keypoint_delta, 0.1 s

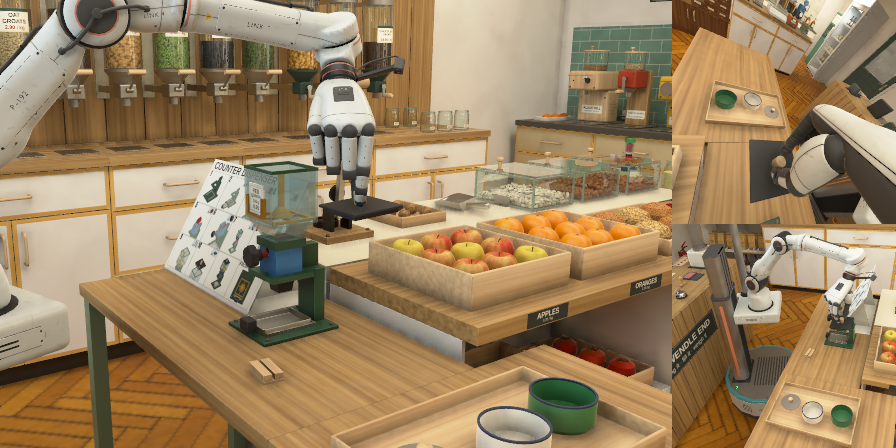R 41 220 1192, 5 100 2, 5 2 -100, 7, tips 21 45 176, 23 82 178, 10 64 89, -14 61 80, -31 59 72. Base. Camera 515, 0 23 97, 100 -1 0

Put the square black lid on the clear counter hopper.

R471452522501500493501499506t502518495i503483494m500500500r500500500l501499500
